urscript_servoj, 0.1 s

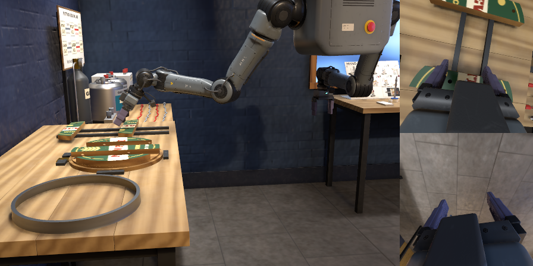R joints 19 4 15 80 -6 -99 -9, 528 -365 804, 0 0 -100, 0 -100 0, 94. L joints 20 19 37 74 40 -67 -8, 433 748 882, 17 53 -83, 96 -27 3, 83. Torso joints 455. Base. Camera -1213 1019 1208, 91 -35 -23, -36 -93 -2
servoj([0.3301, 0.0706, 0.2560, 1.3891, -0.1086, -1.7269, -0.1574]) # right
rq_move(0) # right
servoj([0.3520, 0.3398, 0.6441, 1.2979, 0.7062, -1.1739, -0.1333]) # left
rq_move(31) # left
set_torso([0.455])
set_base([0.000, 0.000, 0.0000])

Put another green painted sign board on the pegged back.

servoj([0.3965, 0.3598, 0.6339, 1.2695, 0.7952, -1.2387, -0.0818]) # left
rq_move(52) # left
set_base([0.000, 0.000, 0.0002])
